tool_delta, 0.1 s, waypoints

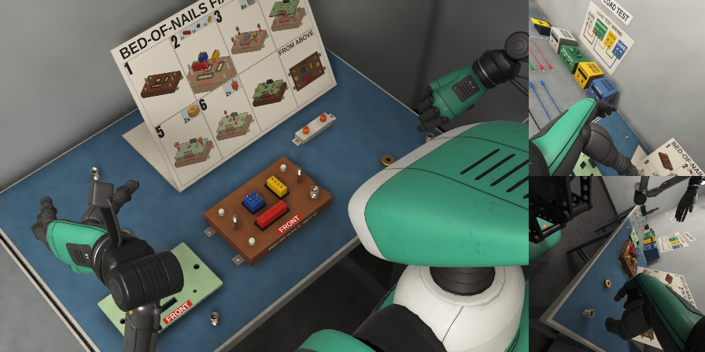R 302 1080 951, -31 89 34, -77 -3 -64, 19, tips 15 23 125, 15 71 126, 7 43 74, -10 41 66, -22 39 60. L -242 797 573, 0 40 92, 97 -23 10, 96, tips 15 12 123, 21 -106 124, 4 -106 125, -13 -107 122, -28 -104 102. Camera 1156, -1 80 61, 100 1 0

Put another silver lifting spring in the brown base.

R510485518502501502501t500500500i500499500m500500500r500500500l500500500 L501499500500500501500
